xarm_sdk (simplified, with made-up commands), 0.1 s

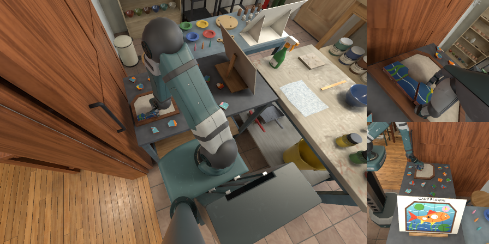R 483 131 30, -8 11 -99, 99 9 -7, 35, tips 14 11 124, 15 78 125, 7 44 68. Base. Camera -3 149 817, 40 -17 -90, -40 -92 0
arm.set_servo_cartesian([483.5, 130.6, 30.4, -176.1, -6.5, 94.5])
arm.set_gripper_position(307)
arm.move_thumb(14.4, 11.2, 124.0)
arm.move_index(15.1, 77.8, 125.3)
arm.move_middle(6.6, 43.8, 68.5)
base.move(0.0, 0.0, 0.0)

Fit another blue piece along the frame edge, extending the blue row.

arm.set_servo_cartesian([483.3, 130.6, 30.5, -176.1, -6.3, 94.4])
arm.set_gripper_position(295)
arm.move_thumb(13.4, 11.2, 124.0)
arm.move_index(15.1, 77.8, 124.3)
arm.move_middle(6.6, 43.8, 69.1)
